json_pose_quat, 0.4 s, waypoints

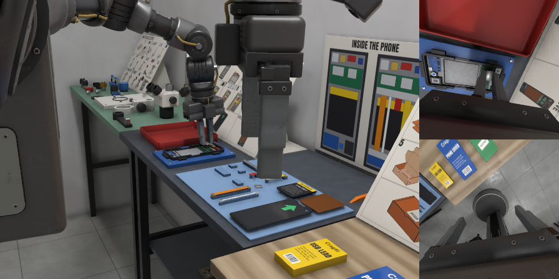R 318 -161 1061, 0 0 -100, -31 -95 0, 110. L 533 576 820, 10 1 -99, 99 12 10, 14. Base. Camera 135 -508 1188, 34 89 -30, 94 -35 1
{"right": {"position": [0.318, -0.161, 1.061], "rotation": [0.002, 0.987, -0.158, -0.001], "gripper": 0.110}, "left": {"position": [0.533, 0.576, 0.820], "rotation": [0.034, 0.663, 0.747, 0.038], "gripper": 0.014}, "base": [0.000, 0.000, 0.000]}

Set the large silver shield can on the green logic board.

{"left": {"position": [0.533, 0.577, 0.817], "rotation": [0.034, 0.663, 0.747, 0.040], "gripper": 0.012}}
